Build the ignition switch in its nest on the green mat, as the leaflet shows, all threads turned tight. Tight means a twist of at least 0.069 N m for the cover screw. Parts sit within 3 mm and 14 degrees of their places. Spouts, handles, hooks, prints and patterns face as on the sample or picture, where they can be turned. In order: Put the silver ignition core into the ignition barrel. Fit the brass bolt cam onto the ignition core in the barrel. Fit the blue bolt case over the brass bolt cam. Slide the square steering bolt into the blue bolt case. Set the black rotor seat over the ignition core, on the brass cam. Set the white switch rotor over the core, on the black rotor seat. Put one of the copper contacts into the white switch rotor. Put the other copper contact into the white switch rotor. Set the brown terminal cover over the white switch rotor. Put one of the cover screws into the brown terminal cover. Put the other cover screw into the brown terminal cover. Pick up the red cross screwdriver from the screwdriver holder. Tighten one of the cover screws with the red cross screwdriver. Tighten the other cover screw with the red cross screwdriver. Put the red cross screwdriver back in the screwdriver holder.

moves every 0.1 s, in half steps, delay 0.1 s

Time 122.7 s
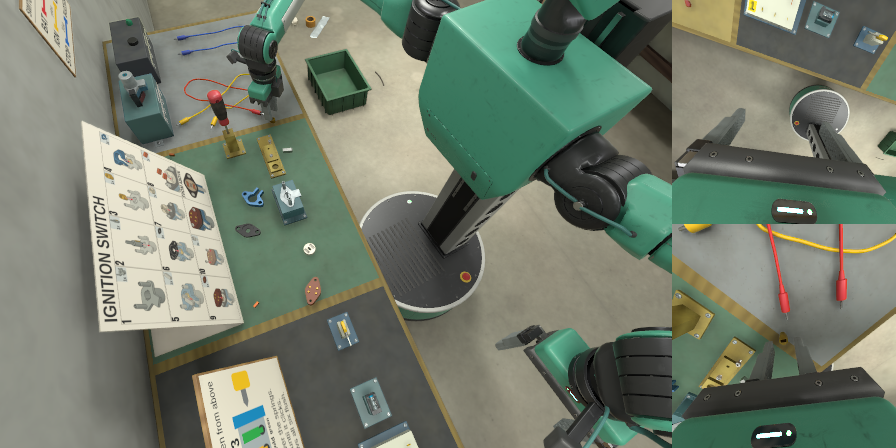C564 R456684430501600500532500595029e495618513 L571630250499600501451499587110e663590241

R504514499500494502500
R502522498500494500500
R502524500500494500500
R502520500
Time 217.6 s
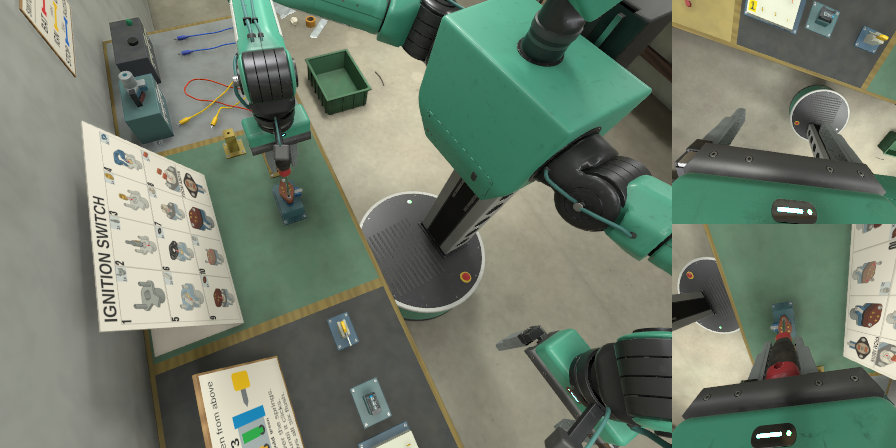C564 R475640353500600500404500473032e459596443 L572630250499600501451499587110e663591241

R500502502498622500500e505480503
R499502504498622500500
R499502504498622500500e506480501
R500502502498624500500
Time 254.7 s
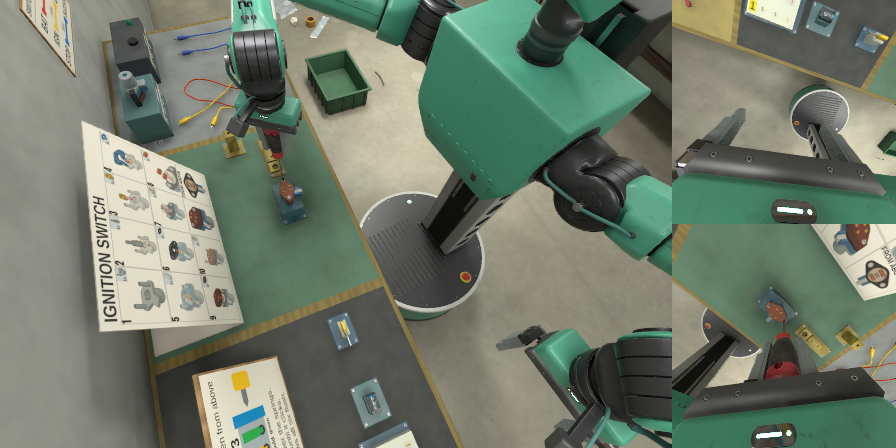C564 R470641364500600501406500535032e460598455 L572630250499600501451499587110e663591241

R502500502498614500500
R501500504498614500500e505484503
R502500502500614500500
R500500502500612498500e504482501
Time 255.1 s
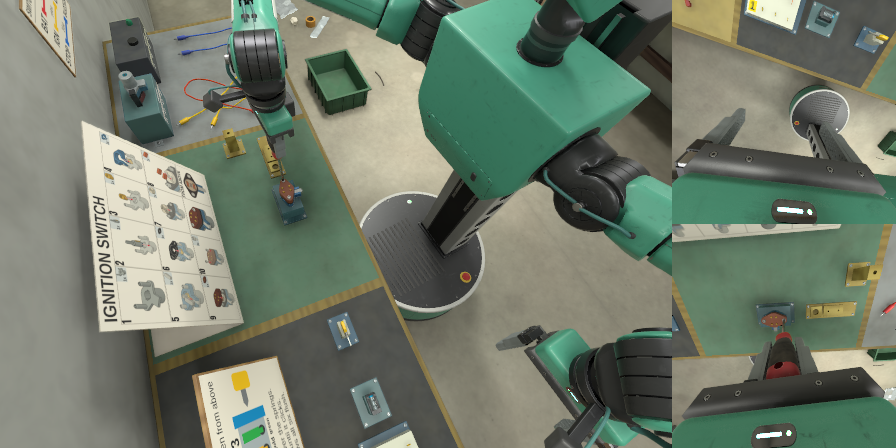C564 R471641364500600500463500593032e461595456 L572630250499600501451499587110e663591241

R500500502500612500500
R502500502500614500500
R502500502500612500500e506482501
R502498502500604500500
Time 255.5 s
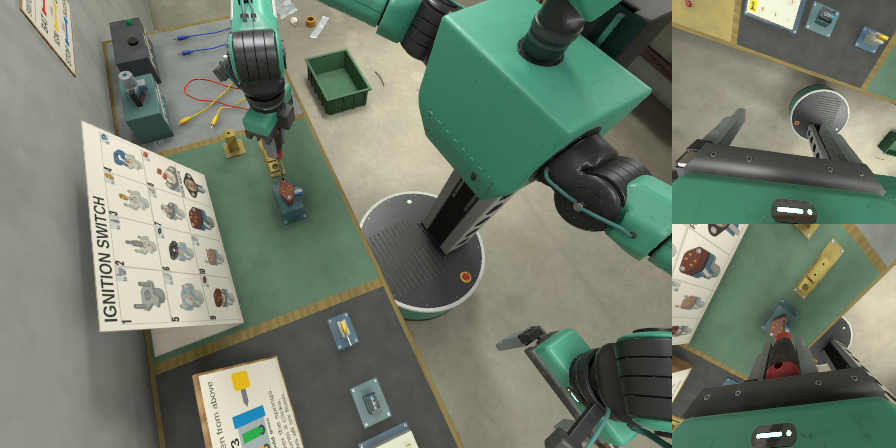C564 R470641364501600501544499590032e462591456 L572630250499600501451499587110e663590241

R502492502500568500500
R502484502500518500500
R502484502500454500500
R502492502500404500500e495512497
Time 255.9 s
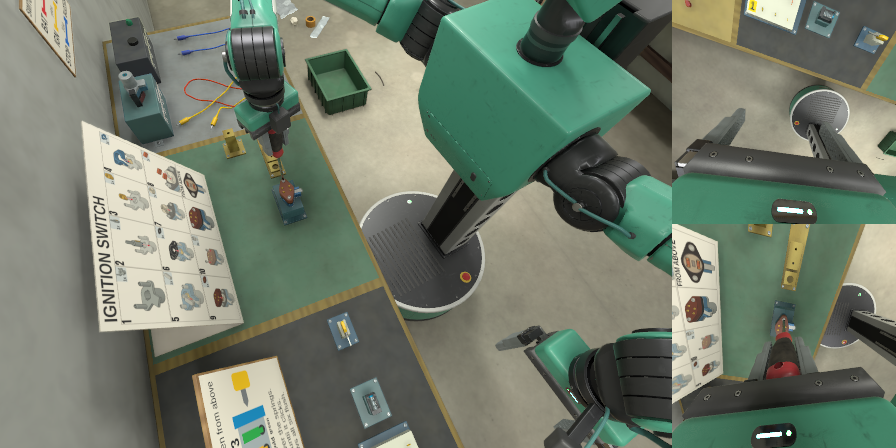C564 R471639364501600501565499576032e463589456 L572630250499600501451499587110e663591241

R500498502498382500500e494518499
R500498502498378500500
R501498504500378500500
R502498502500378500500e493520494
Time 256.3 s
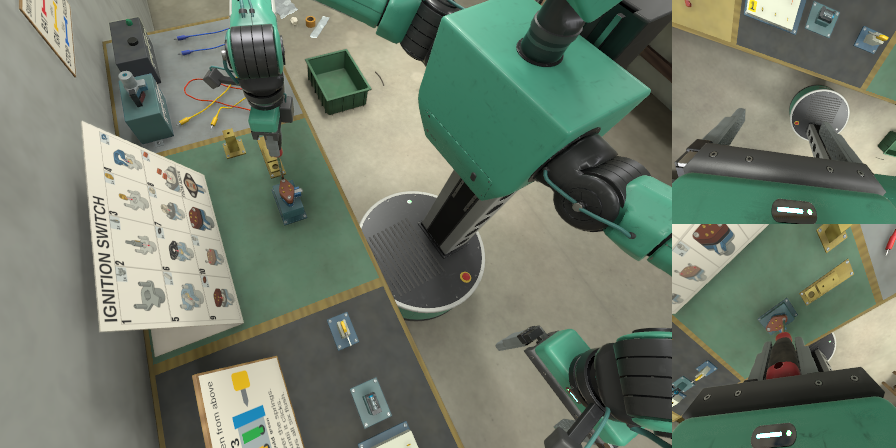C564 R470639364501600500494500600032e462592456 L572630250499600501451499587110e663591241

R502498502500378500500
R502496502500378500500
R502498502500376500500e495518497
R502498502498376500500
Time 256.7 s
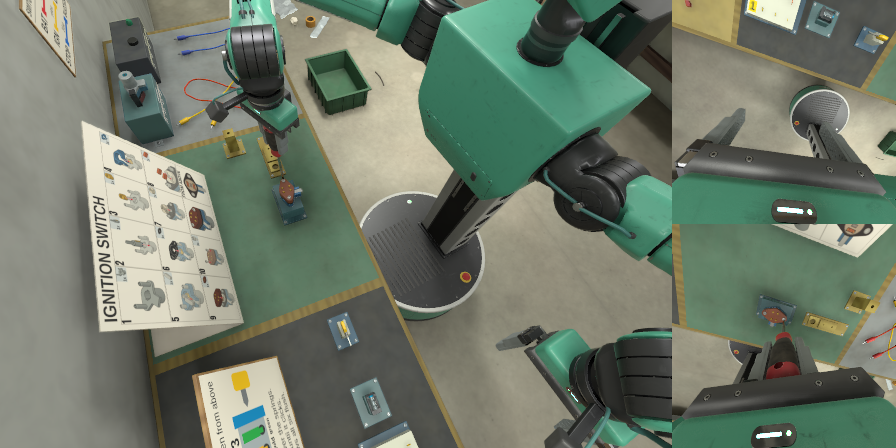C564 R470639364501600501418500558032e460596455 L572630250499600501451499587110e663591241

R502498502498380500500
R502498502500380500500e495516495
R502498502500378502500
R502496502500376502500
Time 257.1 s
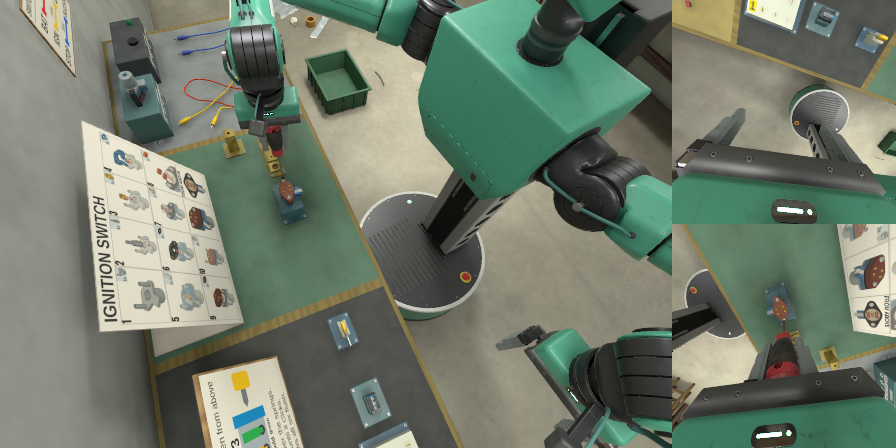C564 R470639364501600501407501463032e459601454 L572630250499600501451499587110e663590241

R502498502500376500500e497514495
R500498502500378500500
R502498502498378500500
R502496502498378500500
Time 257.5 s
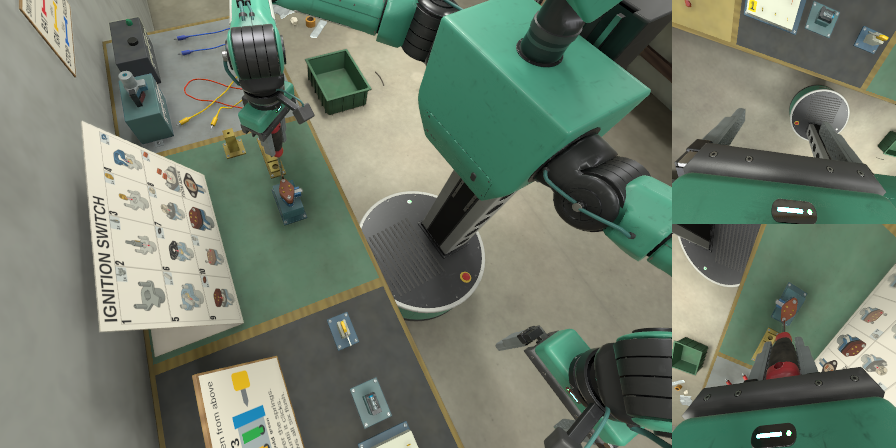C564 R470639364501600500472501404032e459605453 L572630250499600501451499587110e663591241

R502496502500376500500e497512495
R502500502500376500500e502488502
R502506502500378500500e502490502
R502512502498396500500
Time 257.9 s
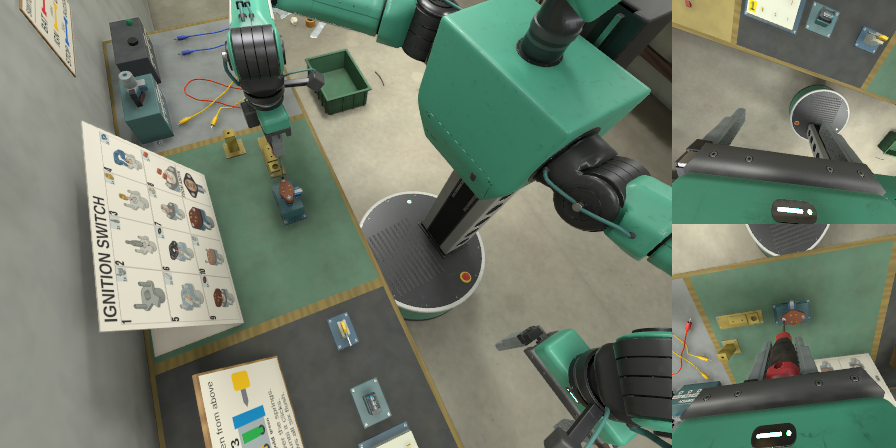C564 R470639364501600501549500413032e458605453 L571630250499600501451499587110e663591241

R502510502498478500500
R499504504500568500500e502492502
R502500502500614500500
R502500502500622500500
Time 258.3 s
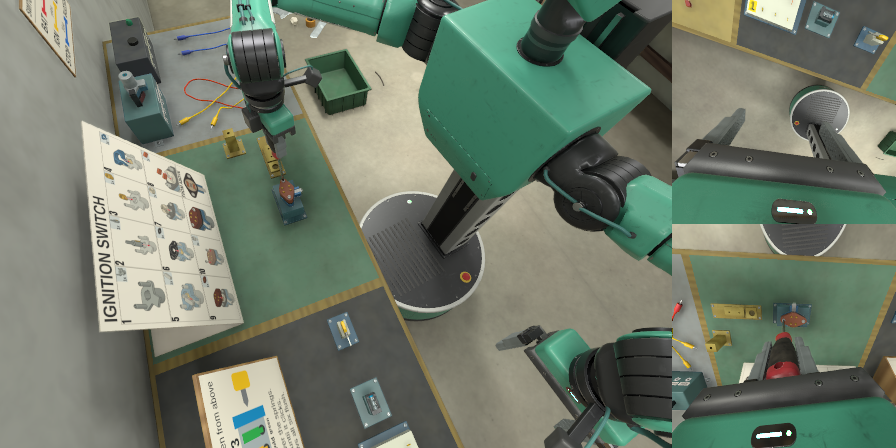C564 R470641364501600500546500411032e459605454 L572630250499600501451499587110e663591241

R502500502502622500500e504480503
R502500502502622500500
R502500502500622500500
R501500504500622500500e504484503
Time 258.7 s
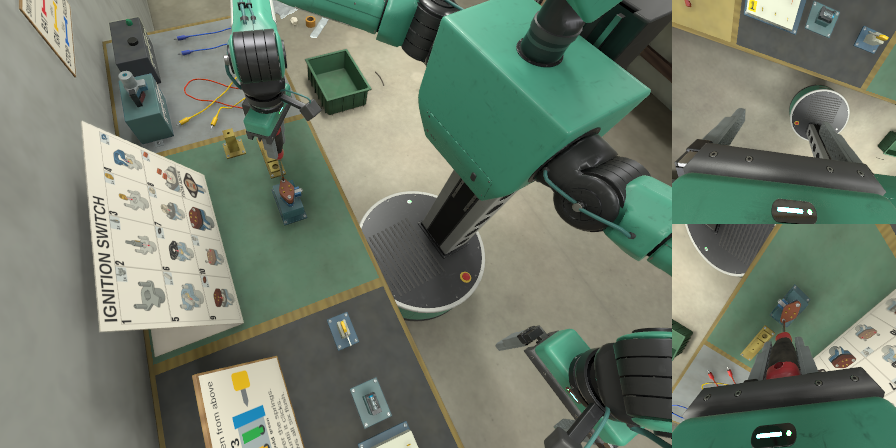C564 R471641364500600500459500409032e459601454 L572630250499600501451499587110e663591241

R501500504500622498500
R502500502500624498500
R502500502500622498500e504482499
R502500502500622498500
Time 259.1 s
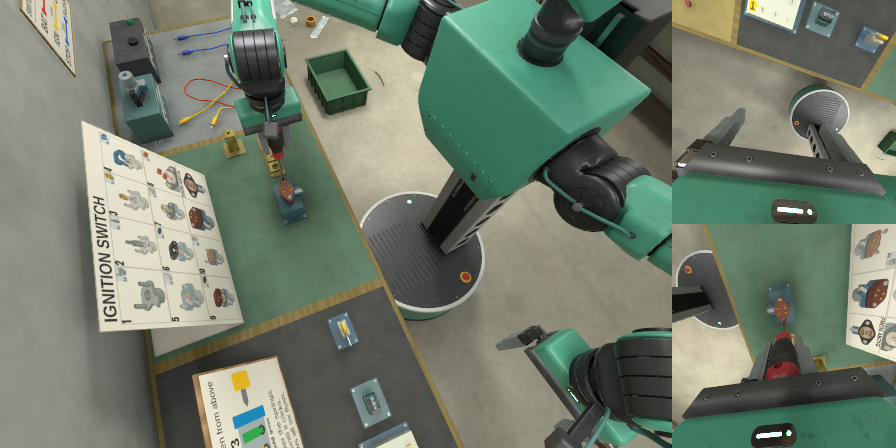C564 R470641364500600500403500475032e460598455 L572630250499600501451499587110e663591241

R502500502500622500500
R502500502500622500500e504480499
R502500502500622498500
R502500502500622498500e506478499
